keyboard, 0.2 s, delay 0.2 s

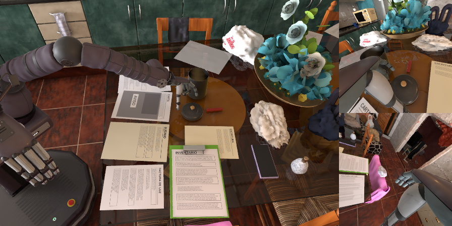R -341 551 311, 0 100 0, 79 0 -61, 114, tips 15 -24 137, 21 109 141, 4 109 141, -13 110 136, -28 111 118. L 83 882 813, 29 91 -30, -72 0 -70, 82, tips 15 25 137, 15 -109 141, 7 -35 80, -9 -32 70, -22 -32 62. Camera 968, 0 77 64, 100 0 0

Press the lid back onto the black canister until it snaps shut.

L> f1 x1
